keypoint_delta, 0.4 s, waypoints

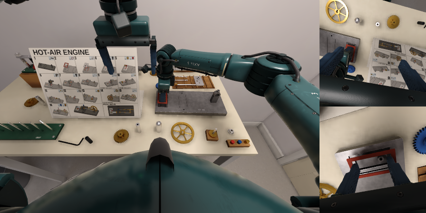R 13 426 428, -5 100 4, 3 -4 100, 55. L -79 197 303, 0 100 0, -100 0 0, 110. Base. Head 0 50. Camera 482, 0 77 64, 100 0 0

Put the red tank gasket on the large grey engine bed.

R499504501502499493501500502 L500500499 B500500500 E504498
